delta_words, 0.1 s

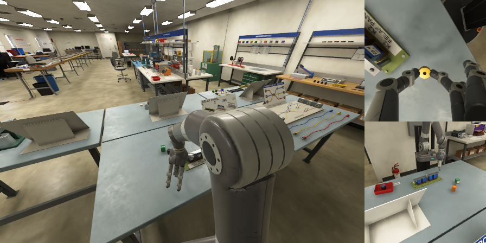R -17 628 448, 0 100 0, -30 0 -95, 22, tips 0 -25 175, 30 99 175, 0 20 178, -30 101 174. Base. Camera 696, 0 54 84, 100 0 0

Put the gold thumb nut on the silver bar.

R up 14 away 1 close 15t500511496i500500500m500483494r500496502 B500500500
